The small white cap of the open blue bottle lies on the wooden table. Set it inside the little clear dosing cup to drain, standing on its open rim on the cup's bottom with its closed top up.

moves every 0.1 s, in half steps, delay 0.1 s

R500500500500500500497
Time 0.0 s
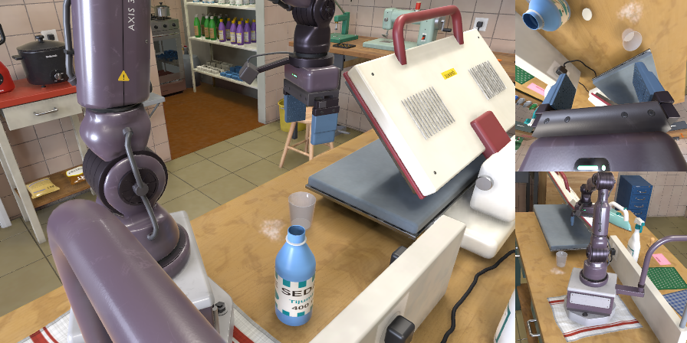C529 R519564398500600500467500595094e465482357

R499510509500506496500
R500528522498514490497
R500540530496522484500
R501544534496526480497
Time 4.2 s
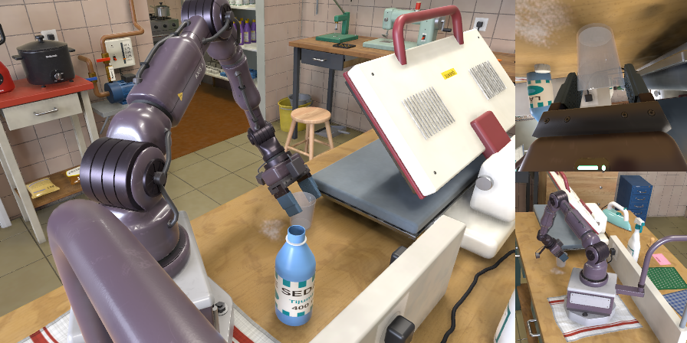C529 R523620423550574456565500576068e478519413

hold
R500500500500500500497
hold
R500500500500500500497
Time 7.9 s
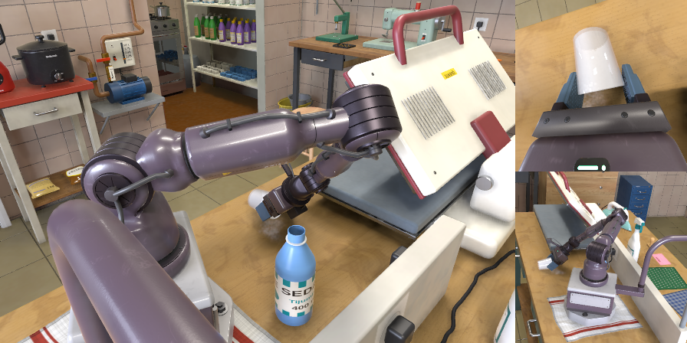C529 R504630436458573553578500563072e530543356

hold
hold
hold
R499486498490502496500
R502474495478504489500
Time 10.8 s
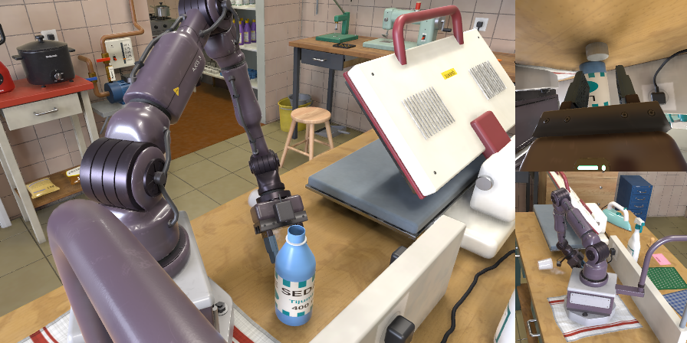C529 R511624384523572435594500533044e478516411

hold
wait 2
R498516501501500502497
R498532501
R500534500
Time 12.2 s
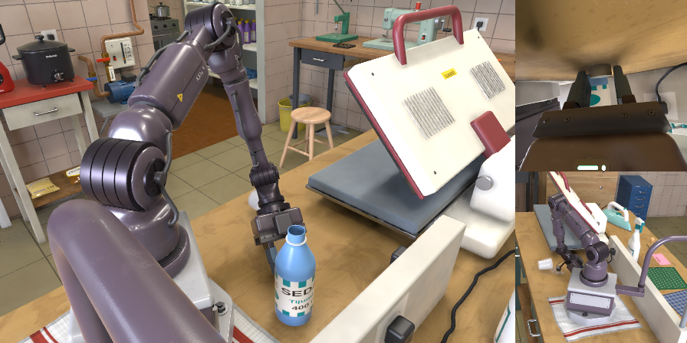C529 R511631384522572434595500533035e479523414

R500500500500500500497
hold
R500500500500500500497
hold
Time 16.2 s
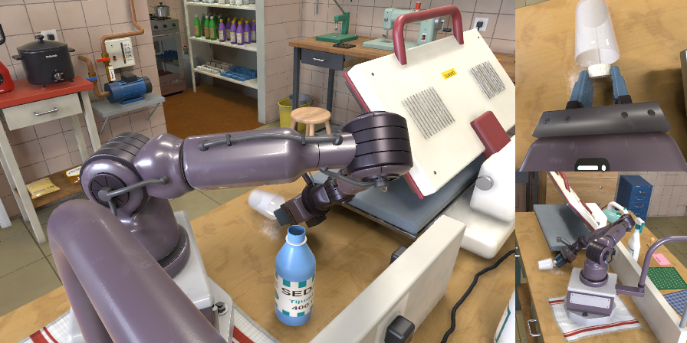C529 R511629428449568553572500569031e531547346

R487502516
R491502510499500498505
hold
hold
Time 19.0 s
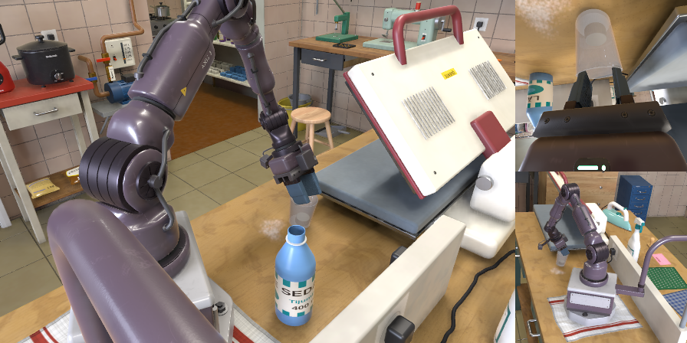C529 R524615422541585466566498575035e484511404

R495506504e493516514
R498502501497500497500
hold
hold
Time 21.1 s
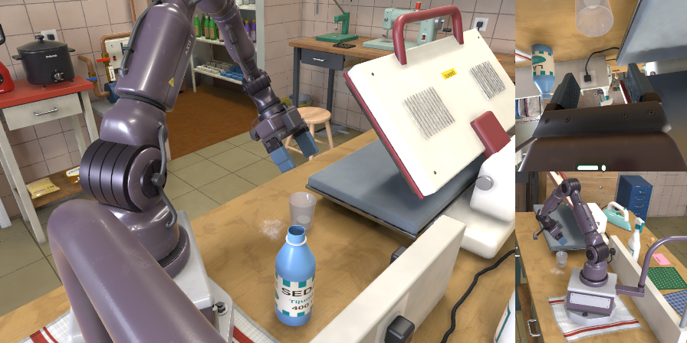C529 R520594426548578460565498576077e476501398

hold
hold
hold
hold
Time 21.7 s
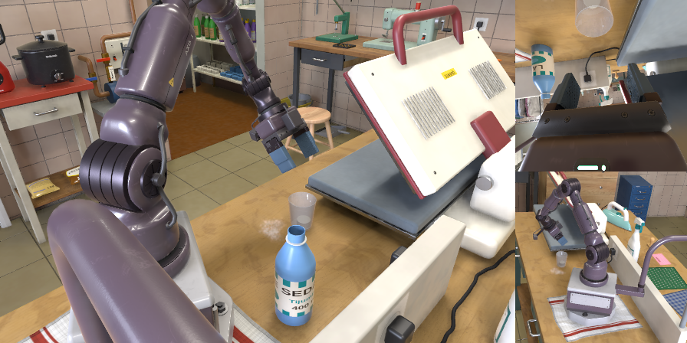C529 R520594426548578460566498576077e476501398

done
